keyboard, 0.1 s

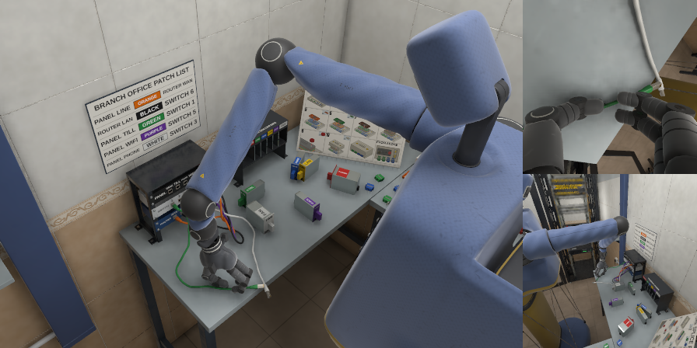R -84 1194 802, 26 96 -8, 92 -28 -28, 18, tips 0 -21 158, 15 20 160, -15 19 160. Base. Camera 1205, 0 67 74, 100 -1 0

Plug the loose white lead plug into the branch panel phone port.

> d1 f1 s12 q2
